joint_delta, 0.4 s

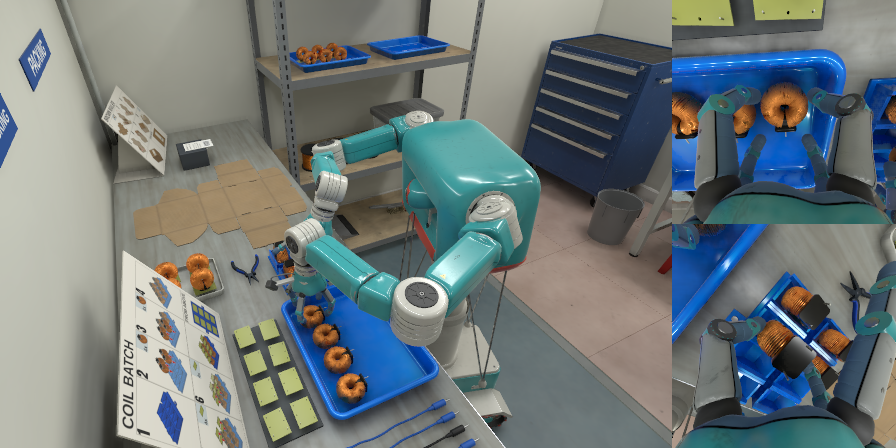R joints 88 10 -60 85 -120 97 -20, 470 87 879, 34 9 -94, 27 -96 1, 55, tips 0 -35 123, 98 0 107, 0 34 123, -96 0 108. L joints 76 60 -61 102 -91 94 25, 479 252 852, 0 0 -100, 85 -53 0, 69, tips 0 41 124, 41 0 123, 0 -41 123, -41 0 123. Torso joints 326. Base. Camera 510 957 1604, -11 -81 -58, -99 15 -2

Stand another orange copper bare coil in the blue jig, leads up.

R473497476500483474505485t500524490i500500500m500467485r499500499 L474493487501473474499501i500500500m500500500r500500500 B500500500
